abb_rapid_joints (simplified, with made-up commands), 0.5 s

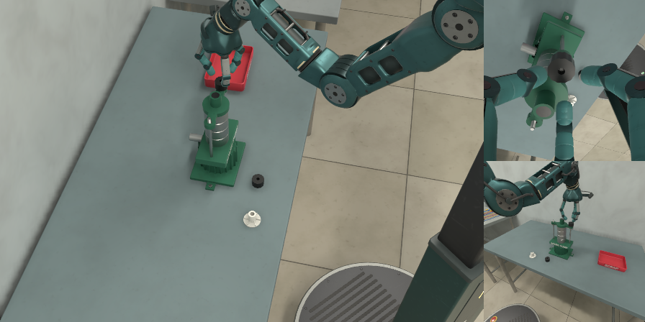R joints -17 29 89 12 -80 164, 560 174 285, -1 0 -100, -82 -58 1, 39, tips 0 -28 153, 24 14 152, -24 14 153. Torso joints 834. Base. Camera -356 781 1363, 49 -36 -79, -59 -81 0
MoveAbsJ [-17.5,28.9,88.8,11.6,-79.7,164.2], v10, fine, tool0;
g_MoveTo 38.8;
Set_thumb [0.0,-28.2,152.7];
Set_index [23.8,13.8,152.5];
Set_middle [-23.8,13.7,152.7];
Set_torso [834.0];
Set_base [0.0,0.0,0.0];

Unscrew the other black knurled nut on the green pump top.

MoveAbsJ [-17.4,29.5,86.8,11.0,-77.7,164.7], v20, fine, tool0;
g_MoveTo 39.2;
Set_index [23.9,14.2,152.6];
Set_middle [-24.1,13.7,152.8];
